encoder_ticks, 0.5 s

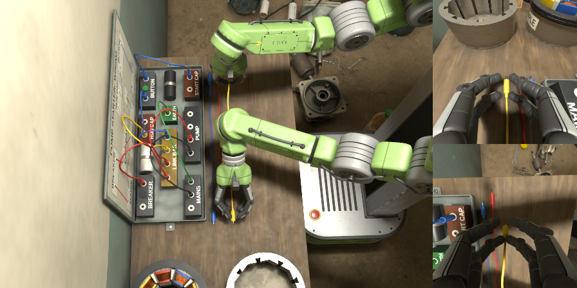R joints -9 -19 73 50 123 132 -42, 484 -167 81, 0 -14 -99, -100 -1 0, 13, tips 18 -14 147, 18 14 147, -18 9 146, -18 -8 146. L joints -22 -5 49 43 90 129 -28, 482 219 29, 0 73 -69, 100 0 0, 12, tips 18 14 147, 18 -14 147, -18 -14 146, -18 14 146. Torso joints 756. Base. Camera 513 462 1274, 1 -33 -94, -100 2 -2
1941,1827,2884,2614,3452,3551,1576,13,18,-14,147,18,14,147,-18,9,146,-18,-8,146,1798,1992,2601,2533,3069,3518,1725,12,18,14,147,18,-14,147,-18,-14,146,-18,14,146,756,0,0,2048

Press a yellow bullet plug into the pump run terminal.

1942,1830,2882,2612,3452,3551,1576,13,18,-14,147,18,14,147,-19,-2,142,-21,1,142,1699,1975,2561,2479,2903,3522,1770,13,18,14,147,18,-14,147,-18,-14,147,-18,14,146,756,0,0,2048
